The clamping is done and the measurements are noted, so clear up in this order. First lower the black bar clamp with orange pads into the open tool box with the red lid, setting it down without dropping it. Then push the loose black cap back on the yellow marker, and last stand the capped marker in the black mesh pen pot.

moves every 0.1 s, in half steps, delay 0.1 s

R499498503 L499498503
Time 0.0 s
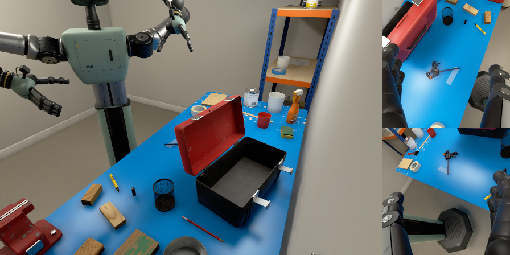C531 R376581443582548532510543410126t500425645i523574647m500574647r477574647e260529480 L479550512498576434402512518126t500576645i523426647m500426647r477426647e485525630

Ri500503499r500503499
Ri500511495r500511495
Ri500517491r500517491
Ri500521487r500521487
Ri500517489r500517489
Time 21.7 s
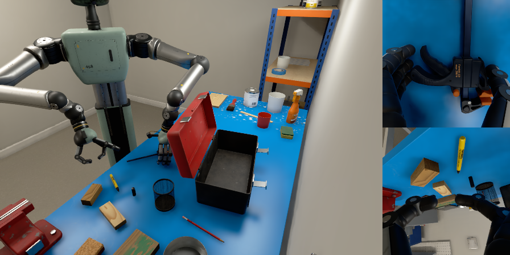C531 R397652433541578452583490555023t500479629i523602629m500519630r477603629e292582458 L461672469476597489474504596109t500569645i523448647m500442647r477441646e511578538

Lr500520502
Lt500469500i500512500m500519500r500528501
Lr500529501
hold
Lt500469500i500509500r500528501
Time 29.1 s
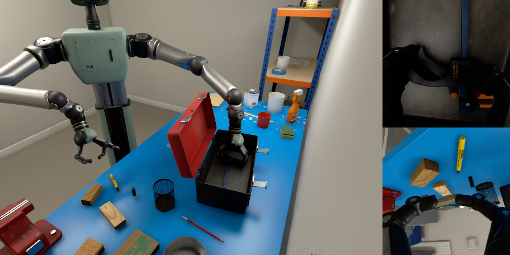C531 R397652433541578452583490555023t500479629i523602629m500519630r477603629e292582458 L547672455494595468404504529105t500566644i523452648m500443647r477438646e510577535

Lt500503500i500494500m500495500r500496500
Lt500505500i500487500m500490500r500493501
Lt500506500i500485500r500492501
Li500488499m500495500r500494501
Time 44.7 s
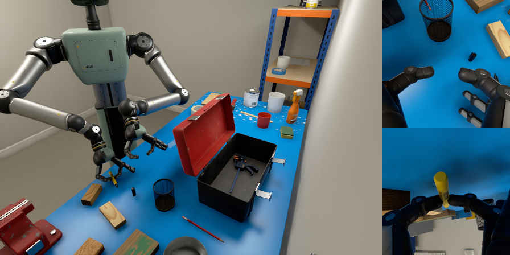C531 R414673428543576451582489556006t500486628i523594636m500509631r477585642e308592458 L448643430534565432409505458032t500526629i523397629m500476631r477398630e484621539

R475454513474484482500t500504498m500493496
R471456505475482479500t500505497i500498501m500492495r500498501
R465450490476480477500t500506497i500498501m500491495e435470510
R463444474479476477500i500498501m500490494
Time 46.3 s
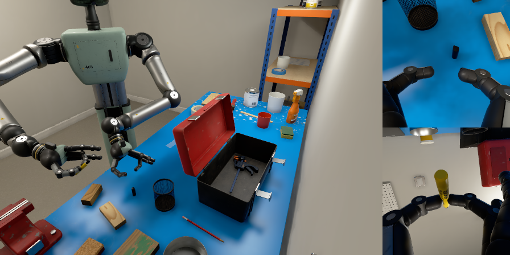C531 R408623390595517474527498596005t500486629i523580644m500509632r477579644e289574457 L433660420545565439417505444032t500526629i523397629m500476631r477398630e471617518

L498518488500496500500
L501506497
L501498502500500500500
hold
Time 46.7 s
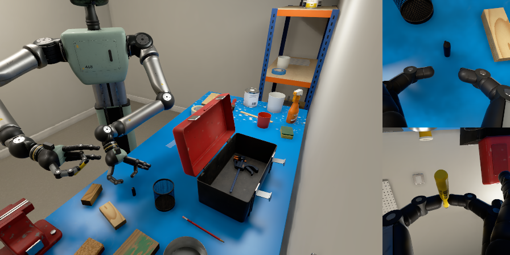C531 R409622389595515474526498597005t500486629i523580644m500509632r477579644e290575456 L431665417549564441420506441032t500526629i523397629m500476630r477398630e465617515

hold
hold
R504498503 L504498503
R505498504
R505498504
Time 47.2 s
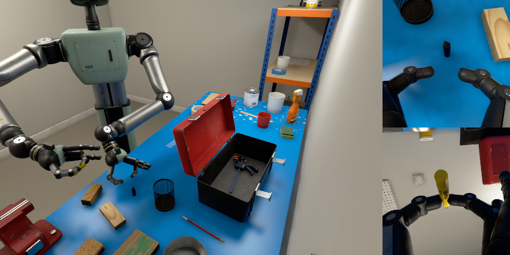C531 R409622389595515474526498596005t500486629i523580644m500509632r477579644e290575456 L431665417549565441420506441032t500526629i523397629m500476630r477398630e465617515

hold
hold
L510510493t500499500m500501500r500499499
L517524482
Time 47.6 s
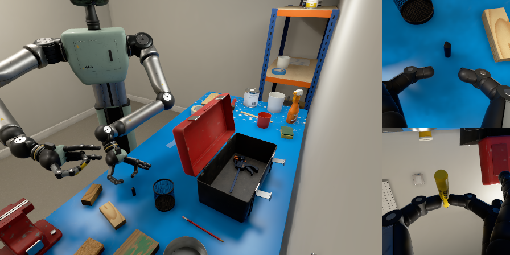C531 R409622389595515474526498596005t500486629i523580644m500509632r477579644e290575456 L431665417549565441420506441032t500526629i523397629m500476630r477398630e465617515

L521528475t500497499i500502502m500504499r500501500
L521522475t500500499i500500501m500501500r500499498
L519516481t500498499i500501501m500503499r500499499
L515510485t500500501i500499499m500500501r500496496
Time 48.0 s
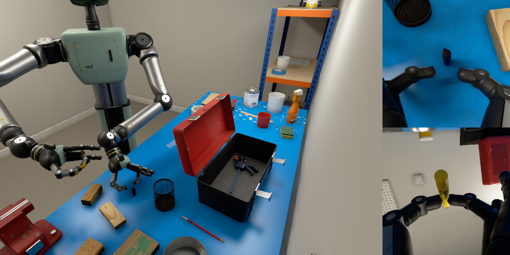C531 R409622389595516474526498596005t500486629i523580644m500509632r477579644e290575456 L436670411549565441420506441028t500524629i523398630m500478630r477401633e462620516

L514504488t500499500i500500499m500502500r500496496
L510500490t500497499i500501500m500505498r500498498e485506501
L506500494t500499500i500497497m500499500r500496496e486506503
Li500498498m500498501r500496496e491504500
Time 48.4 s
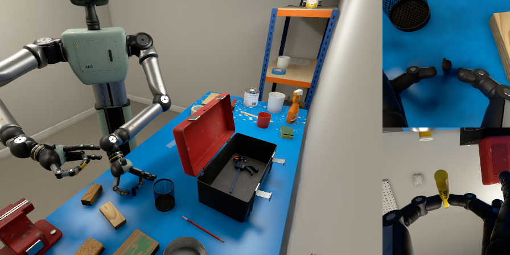C531 R409622389595515474526498596005t500486629i523580644m500509632r477579644e290575456 L439672408549565441420506441025t500523629i523401632m500480630r477402633e460621516

L502498504i500498498r500493494
Li500497498
Li500497498r500496496
Lt500498500i500495495m500502500
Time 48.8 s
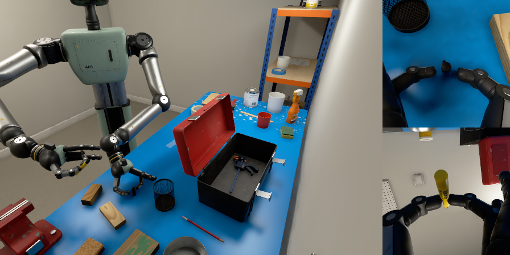C531 R409622389595515474526498596005t500486629i523580644m500509632r477579644e290575456 L439672408549565441420506441026t500523629i523403634m500479631r477399630e459621516

Lt500495500m500505500
Lm500505500
Lt500496500m500505500
Lt500497500m500505500
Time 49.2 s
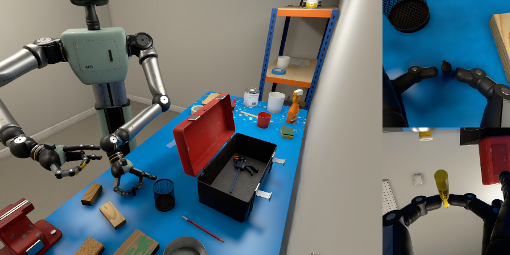C531 R409622389595515474526498596005t500486629i523580644m500509632r477579644e290575456 L439672408549565441420506441020t500520629i523402633m500482631r477398629e459621516

Lt500497500m500505500
Lt500497500m500505500
Lt500496500m500505500
Lt500496500m500505500
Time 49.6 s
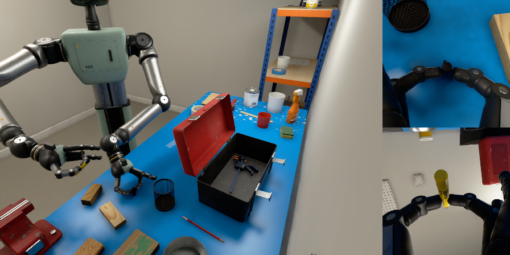C531 R409622389595515474526498596005t500486629i523580644m500509632r477579644e290575456 L439672408549565441420506441011t500517629i523402633m500488631r477398629e459621516

Lt500500499m500501499
Lt500499498i500497497m500504497r500502502
Lt500497497i500500499m500507495r500504504
Lt500496497i500503503m500508495r500506505
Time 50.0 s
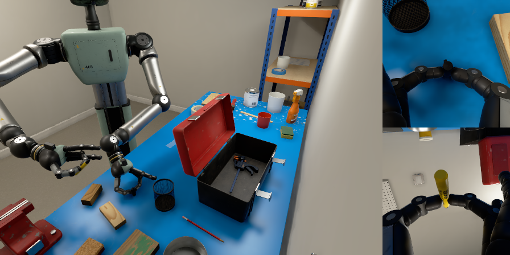C531 R409622389595515474526498596005t500486629i523580644m500509632r477579644e290575456 L439672408549565441420506441008t500516629i523402633m500489631r477398629e459621516

Lt500495497i500505503m500508496r500506505
Lt500497498i500504503m500505498r500506505
Lt500497499i500503502m500503499r500506505
Li500504503r500507505
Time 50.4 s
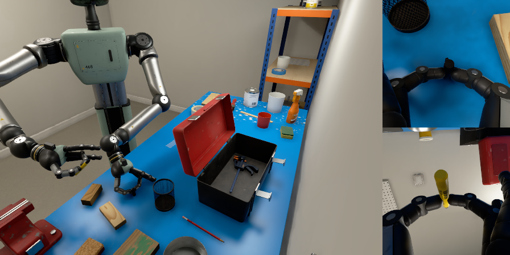C531 R409622389595515474526498596005t500486629i523580644m500509632r477579644e290575456 L439672408549565441420506441007t500515629i523408637m500491630r477404635e459621516

Rt500505497i500501500m500492495r500501500 L501496502498500501500i500501501m500505498r500502501
Rt500507496m500489493 L504478503499500503500t500495497i500501501m500508496
Ri500499500r500500501 L508458502501500506500t500494497m500510495r500503502
Rt500508496i500498501m500488493r500498501 L519434501500500513500t500493496r500507504
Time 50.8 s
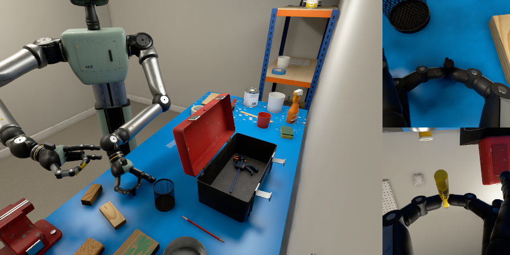C531 R409622389595515474526498596005t500486629i523581644m500509631r477580644e290575456 L439670408548565441420505441006t500515629i523409639m500491630r477409638e460621516

Ri500498501 L528416501503498521500m500511494
L528402494504498528500i500501501r500505503
L523396488505498529500r500505503
L506394481504496528500
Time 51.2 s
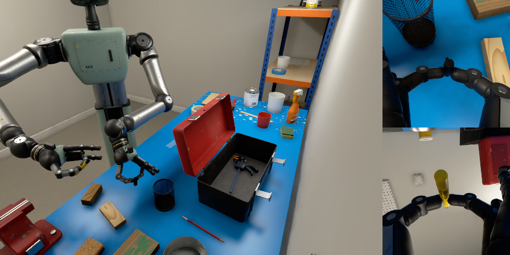C531 R409622389595515474526499596005t500486629i523579645m500509632r477578645e290575456 L444653407538572442420494440006t500515629i523410640m500491631r477415642e462624521

L489394476504494525500
L478390473506496524500t500491495m500513492r500501500
L472394474505496522500t500492496m500510494
L468394474504496520500r500501500
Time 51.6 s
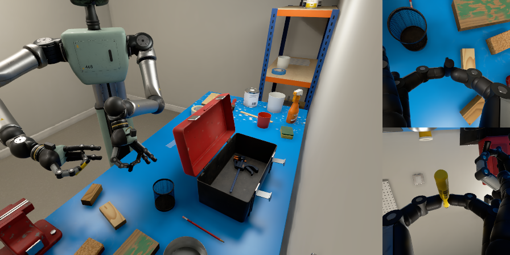C531 R409622389595515474526498596005t500486629i523578645m500509632r477578645e290575456 L443631402524581446424481438006t500515629i523411640m500491631r477419644e450623513

L466398475506496519500r500502501
L457400471507496521500m500511494r500503501
L451410468505496522500
L445422462505496522500
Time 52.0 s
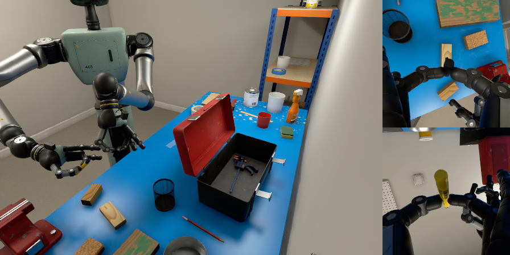C531 R409622389595515474526498596005t500486629i523578645m500509632r477578645e290575456 L435609396512586450430472435006t500515629i523411640m500491631r477421645e439610500

L445440462504498520500
L452464467504498516500
L466490475502498512500
L484500488
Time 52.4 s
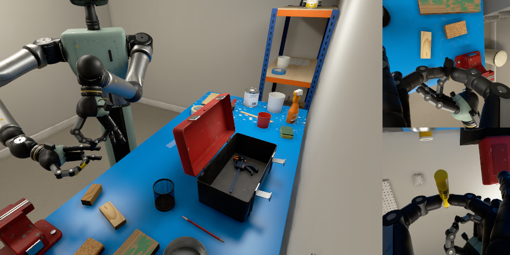C531 R409622389595515474526498596005t500486629i523578645m500509632r477578645e290575456 L423596388500589454436465432006t500515629i523411640m500491631r477423645e429594490

L497498499499500503500
hold
hold
hold
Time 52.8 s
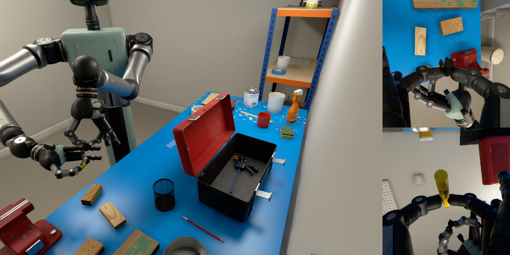C531 R409622389595515474526498596005t500486629i523578645m500509632r477578645e290575456 L420597386497589455437463432006t500515629i523411640m500491631r477423645e426592489

hold
R492492507
R488484511
R484480513
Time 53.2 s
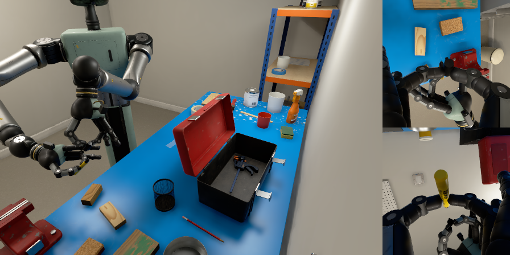C531 R408621390595515474526498596005t500486629i523578645m500509632r477578645e289574457 L420597386497589455437463432006t500515629i523411640m500491631r477423645e426592489

R484482513
R490480510498498501500
R496476509
R505476504
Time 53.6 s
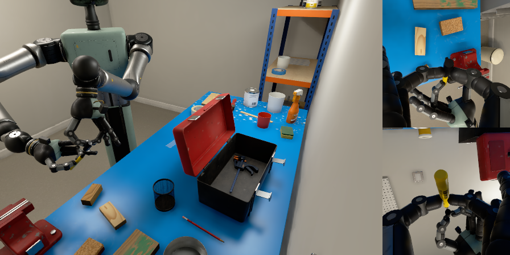C531 R405617392595516475526499597005t500486629i523578645m500509632r477578645e285572458 L420597386497589455437463432006t500515629i523411640m500491631r477423645e427592489

R513478500
R520480498
R520480498e519492492
R515482499e517492493 L502498504
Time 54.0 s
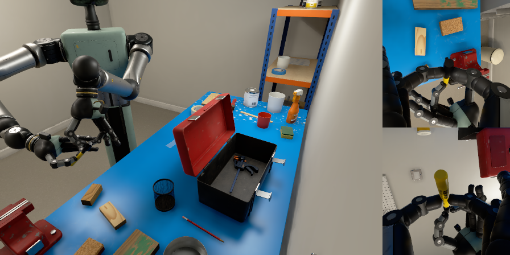C531 R408613391596516475526499597005t500486629i523578645m500509632r477578645e285570457 L420597386497589455437463432006t500515629i523411640m500491631r477423645e427592489

R513482500e514494492
R512488500e511496494
R510488501
R510488501
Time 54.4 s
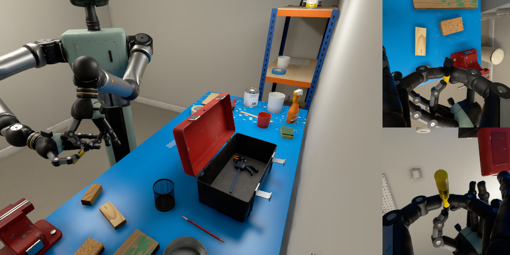C531 R410610390595516475526499597005t500486629i523578645m500509632r477578645e287568456 L420597386497589455437463432006t500514629i523411640m500491631r477423645e427592489

R508490502
R510486501t500508495i500499500m500487492r500499500 Lt500492495m500512492
R512486500499500498500t500510493m500485490 Lt500491494m500514491
R510486501t500511493m500483489 Lt500490493m500516489
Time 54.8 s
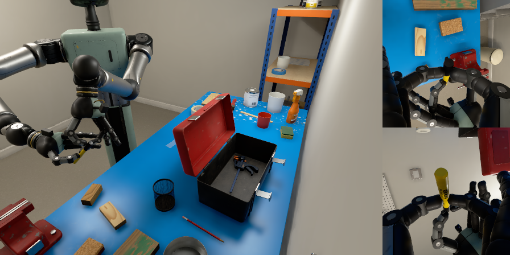C531 R411609390595516475526499597005t500486629i523578645m500509632r477578645e288567456 L421596386497589454437463432006t500514629i523411640m500491631r477423645e427592489

Rt500512492m500480487 Lt500488493m500518488
Rt500514491m500478485 Lt500487491m500520486
Rt500515490m500477483 Lt500486490m500522484
hold
hold
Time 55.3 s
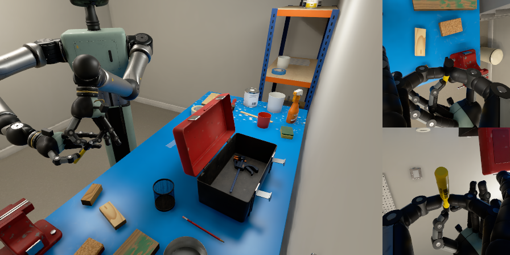C531 R411609390595516475526499597005t500487629i523577645m500509632r477577645e288567456 L421596385497589454437463432006t500514629i523411640m500490631r477423645e427592489

R502494504
R498500505
R494504506
R494506506
R496504505t500512492i500499500m500481487 Lt500489493i500501500m500518489r500501500
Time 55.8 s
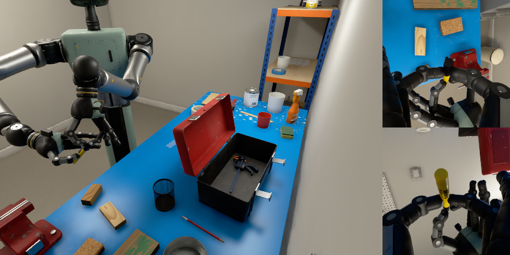C531 R410610390596515475526499597005t500487629i523577645m500509632r477577645e288568456 L420597386497589455437463432006t500514629i523411640m500491631r477423645e427592489

Rt500508495i500498501m500487492r500498501 Lt500492495i500501501m500512493r500502501
R500500504i500499501m500488493r500499501 Lt500493496i500502501m500511494r500501501
Li500504502m500511493
Ri500501500r500501500 Li500502501r500499500
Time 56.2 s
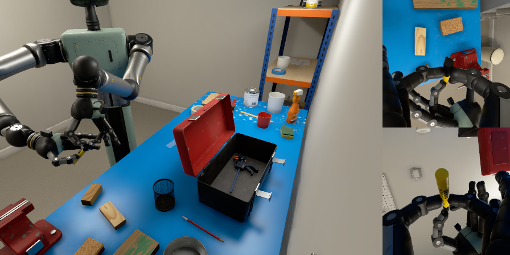C531 R410611390596515475526499597005t500487629i523576646m500509632r477576646e287568456 L420597386497589455437463432006t500514629i523413641m500491631r477424646e427592489

Li500502501
Li500503501
hold
hold
L503498505i500504502
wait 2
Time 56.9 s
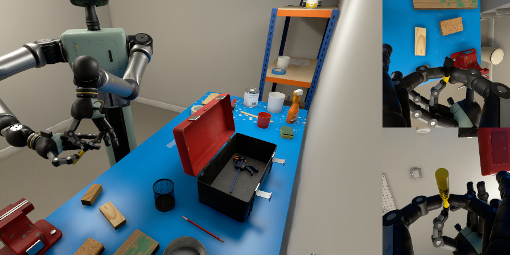C531 R410611390596515475526499597005t500487629i523577646m500509632r477577646e287568456 L420597386497589455437463432006t500514629i523418643m500491631r477423646e427592489

hold
R491508505
R480520509
R476524511
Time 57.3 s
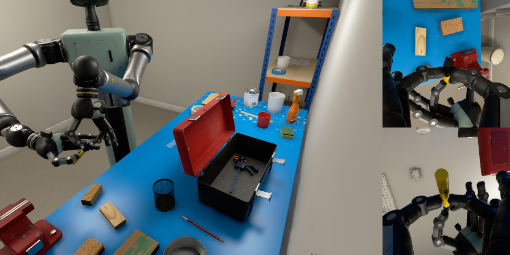C531 R409612391596515475526499597005t500487629i523577646m500509632r477577646e287569457 L420597386497589454437463432006t500514629i523422645m500491631r477423646e427592489

R481520511
R492510507
hold
R509490500
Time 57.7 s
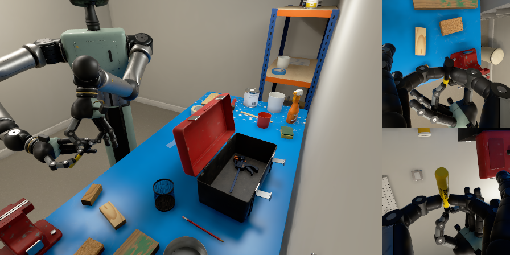C531 R405616392596515475526499597005t500487629i523577646m500509632r477577646e284571458 L420597386497589455437463432006t500514629i523422645m500491631r477423646e427592489

R515482499
R518478499
R516480500
R516482500
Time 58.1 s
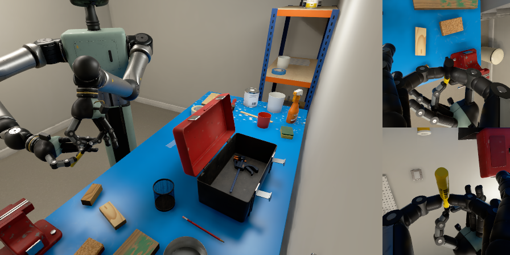C531 R407614391596515475526499597005t500487629i523577646m500509632r477577646e286570457 L420597386497589455437463432006t500514629i523422645m500491631r477423646e427592489

R515482499
R512484498
R511486499
R510488501
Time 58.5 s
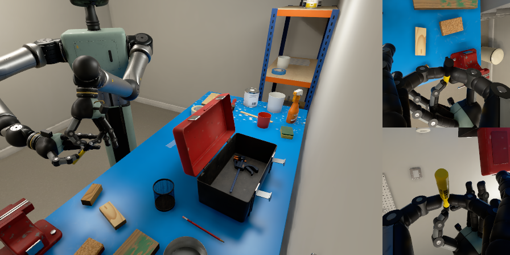C531 R410611390596515475526499597005t500487629i523577646m500509632r477577646e287568456 L420597386497589455437463432006t500514629i523422645m500491631r477423646e427592489

R510486501
R512484500t500509494m500486491 Lt500491495m500513492
R514482501t500510493i500501499m500483489 Lt500490494m500515490
R516480500t500512492m500481487 Lt500489493m500517489
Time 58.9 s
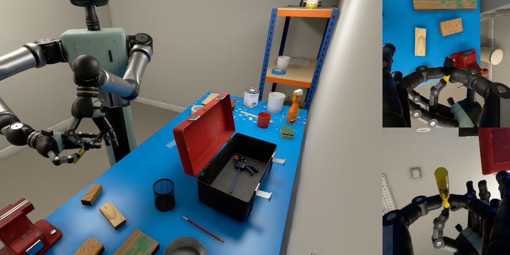C531 R411609390595516475526499597005t500487629i523577646m500510632r477577646e288568456 L421596386497589454437463432006t500514629i523422645m500491631r477423646e427592489

R514482501m500479486 Lt500487492m500519487
R513482502t500514490m500477484 Lt500486491m500521485
Rt500515490m500477483e513492495 Lt500485490i500501500m500522484
hold
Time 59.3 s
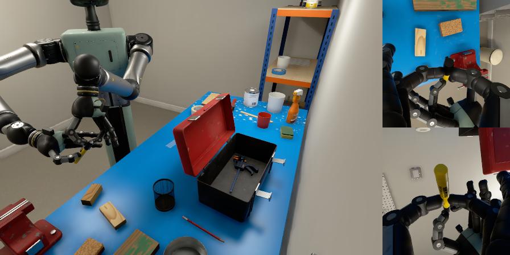C531 R413608390595516475526499597005t500487629i523578645m500510632r477577646e289567456 L421595386497589454437462432006t500514629i523422645m500491631r477423646e427592489

R510484501
hold
hold
R504492503
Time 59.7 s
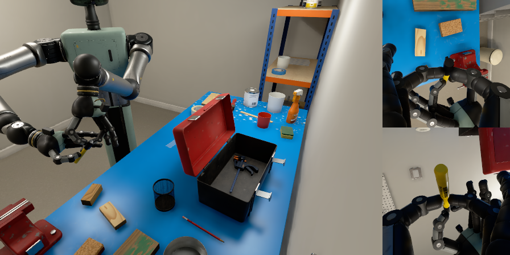C531 R413608390595516475526499597005t500487629i523578645m500510632r477577646e289566456 L421595386497589454437462432006t500514629i523423645m500490631r477423646e427592489

R497498506
R492504507
R490508507
hold
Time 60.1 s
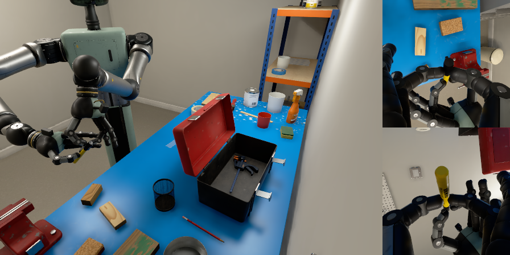C531 R411609390596515475526499597005t500487629i523578645m500510632r477577646e288567456 L420596386497589454437463432006t500514629i523423645m500491631r477423646e427592489

Rt500513490i500499500m500478484
Rt500514489m500476482
hold
R497502504
Ri500501500
Rt500511492m500481487
Rt500504498i500500501m500493497
Rt500499500i500499500m500500501
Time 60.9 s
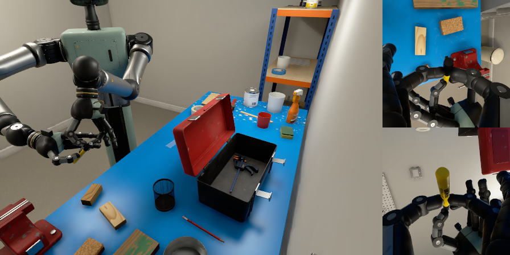C531 R411610390596515475526499597005t500487629i523577645m500510632r477577646e288568456 L420597386497589455437463432006t500514629i523423645m500490631r477423646e426592490

Rm500501500
Rt500498500
Rm500502499 Lt500489492i500501500m500518488
Rt500496500i500505498m500504499r500505498 Lt500492495i500502501m500512492r500501500
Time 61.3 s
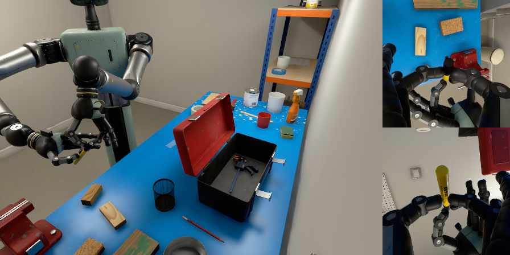C531 R410610390596515475526499597006t500486629i523576645m500510633r477577646e288568456 L420597386497589455437463432006t500514630i523423645m500490631r477423646e427592490

Rt500494500i500514493m500507499r500514492 Lt500493495i500501500m500511493
Rt500493499i500515492m500508499r500514492
Rt500496499i500517490r500514492 Li500499500r500499499
Rt500498500i500513491r500513491
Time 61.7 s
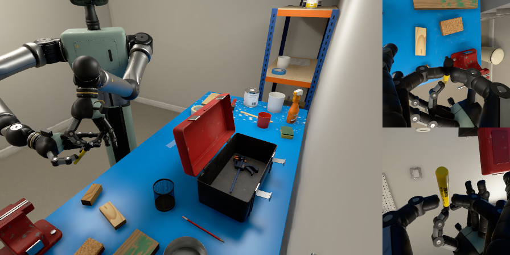C531 R410610390596515475526499597017t500481629i523587640m500516631r477587640e288568456 L420597386497589455437463432006t500514629i523424646m500491631r477424646e427592490

Ri500509493r500510492
R502498504i500504496r500507494
Ri500502498
Ri500505496r500504496
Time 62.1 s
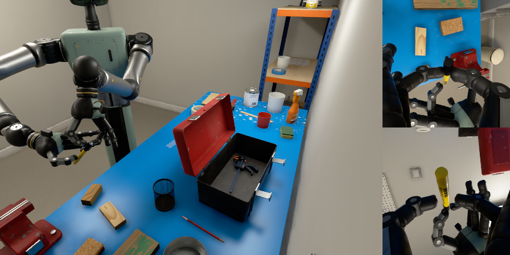C531 R410610390596515475526499597022t500479629i523598634m500519631r477599632e288568456 L420597386497589455437463432006t500514629i523423646m500491631r477423645e427592490

hold
Rr500503498
R498496505t500499500m500501500
R479488511503500501500t500495500i500502498m500505500r500504496 Lt500494496m500510494
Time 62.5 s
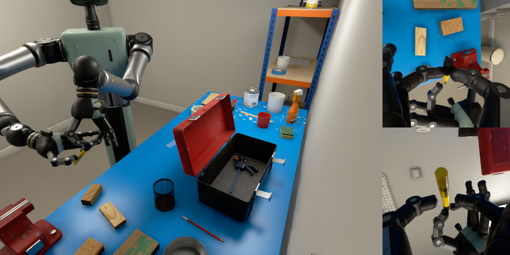C531 R410610390596515475526499597022t500479629i523601631m500519631r477600632e288568456 L420597386497589455437463432006t500514629i523423646m500491631r477423645e427592490

R455482518507500501500t500491500m500508500r500502498 Lm500509494
R433502527513498500500 Lt500495497m500509495
R425528538520496498500i500502498m500505500 L504498503m500508495
R424544548522496499500i500503497 L521498493501496493500
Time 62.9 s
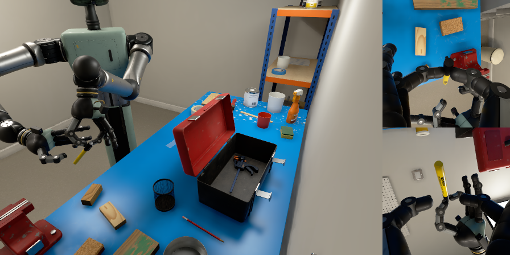C531 R402609394596517476525494597035t500473629i523601631m500526631r477602629e279566460 L420597386497589454437463432006t500514629i523423646m500491631r477423645e427592490

R428548553522494499500t500499500e454506529 L539500483501492486500
R432552555524494498500 L546510475502486478500
R436554558524496498500 L542520473504482473500
R438554557522496499500 L539526475503480471500i500499500
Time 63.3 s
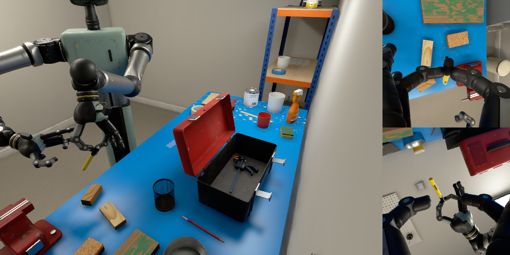C531 R383621406597520483522474594040t500470629i523601631m500528631r477603629e267568467 L428598381511589457438472426006t500514630i523423646m500491631r477423645e430587488

R442548552521496500500 L536526478503480471500t500494496m500509494
R453538544518496499500 L539526483502480470500m500511493e489448488
R469526531513496500500 L540522490502482470500t500492495m500512492
R485516519 L544524497499482469500i500499499m500513492
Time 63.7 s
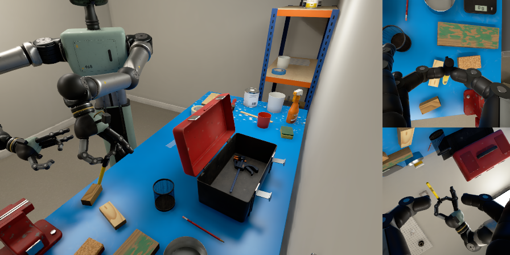C531 R371631416597521488519461590040t500470629i523601631m500528631r477603629e259570474 L435605375537585463446487417006t500514630i523422645m500491631r477423645e429577485

L540522506499482469500t500491494m500515491
L536522517499482469500i500500499e461466499
L535518527497482470500i500501500m500513492e471492502
L536522537496482468500t500492495m500512492e481522506
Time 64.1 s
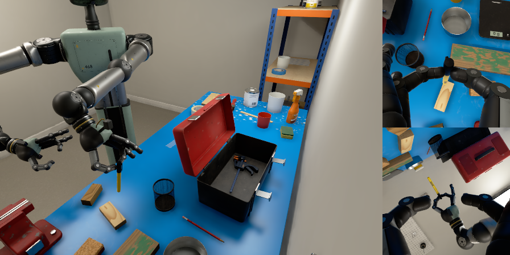C531 R370633417597522489519459589040t500470629i523601631m500528631r477603629e258571475 L444610376560574469456499410006t500514630i523422645m500491631r477423645e422568484

L536518544496484468500t500495497i500501501m500508495e497544506
L540516553496486468500e533568510
R502498504 L549516560496488468500t500494496m500509494
L557518562497488470500t500493496m500511494
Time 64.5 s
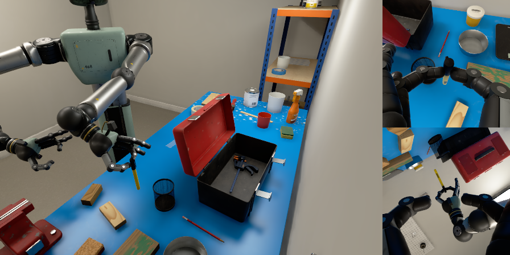C531 R370633417597522490519459589040t500470629i523601631m500528631r477603629e258571475 L452614384579557476467506406006t500515630i523423645m500491631r477423645e424578485

L558514562495490471500t500492495m500512492
L547514552497492477500i500500499m500513492
L533516536499494482500t500491494m500515491
L518508520t500492495m500513492
